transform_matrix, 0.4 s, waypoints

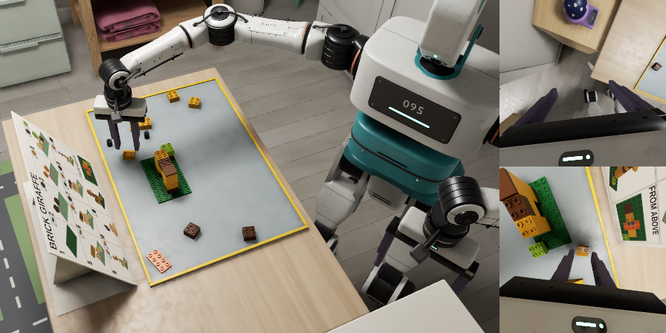R 436 -644 57, -1 0 -100, 55 -84 0, 42. L 475 180 285, 0 0 -100, 0 -100 0, 128. Base. Camera 1082 162 1193, -54 -33 -77, -58 81 6
right matrix: 0.836 0.549 -0.006 0.436 0.549 -0.836 0.002 -0.644 -0.004 -0.005 -1.000 0.057; gripper: 0.042
left matrix: 1.000 0.001 0.000 0.475 0.001 -1.000 -0.001 0.180 0.000 0.001 -1.000 0.285; gripper: 0.128
base: 0.000 0.000 0.000

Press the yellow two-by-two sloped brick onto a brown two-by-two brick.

right matrix: 0.831 0.557 -0.005 0.437 0.557 -0.831 -0.001 -0.644 -0.005 -0.002 -1.000 0.051
